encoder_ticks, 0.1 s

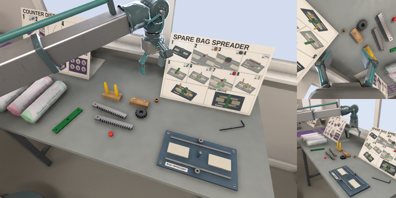R joints 42 99 220 207 0 -99 -92, 703 -582 192, 0 0 -100, -77 63 0, 79. Torso joints 591. Base. Camera 178 -721 617, 64 18 -75, 29 -96 2
2523,3174,220,207,2051,921,996,79,591,0,0,2048

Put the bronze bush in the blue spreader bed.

2526,3153,218,206,2050,944,1347,76,591,0,0,2048
